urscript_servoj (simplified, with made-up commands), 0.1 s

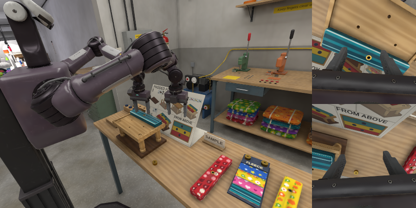R joints 115 25 -121 82 -73 24 -64, 561 -161 201, 0 0 -100, 48 -88 0, 78. L joints 117 11 -111 100 -69 23 26, 441 1 202, 0 -1 -100, -47 88 -1, 69. Torso joints 778. Base. Camera 97 -714 589, 48 78 -41, 82 -56 -10
right: servoj([2.0017, 0.4379, -2.1097, 1.4336, -1.2745, 0.4241, -1.1123])
right: rq_move(74)
left: servoj([2.0340, 0.1997, -1.9450, 1.7496, -1.2119, 0.3943, 0.4554])
left: rq_move(96)
set_torso([0.778])
set_base([0.000, 0.000, 0.0000])

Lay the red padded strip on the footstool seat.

right: servoj([2.0035, 0.4376, -2.1077, 1.4367, -1.2776, 0.4254, -1.1096])
left: servoj([2.0354, 0.2007, -1.9437, 1.7529, -1.2129, 0.3936, 0.4579])
set_base([0.036, -0.044, -0.0711])
